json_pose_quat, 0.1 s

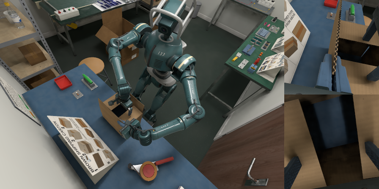R 470 122 195, 0 0 -100, 7 -100 0, 110. L 560 206 244, 11 -86 -50, -99 -10 -5, 3. Base. Camera 740 477 1019, -44 -36 -82, -75 65 11
{"right": {"position": [0.470, 0.122, 0.195], "rotation": [0.001, -0.999, -0.037, 0.000], "gripper": 0.110}, "left": {"position": [0.560, 0.206, 0.244], "rotation": [0.320, 0.634, -0.591, 0.383], "gripper": 0.003}, "base": [0.000, 0.000, 0.000]}

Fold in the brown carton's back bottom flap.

{"right": {"position": [0.470, 0.122, 0.192], "rotation": [0.000, -0.999, -0.037, 0.000]}, "left": {"position": [0.550, 0.205, 0.241], "rotation": [0.268, 0.603, -0.616, 0.429], "gripper": 0.000}}
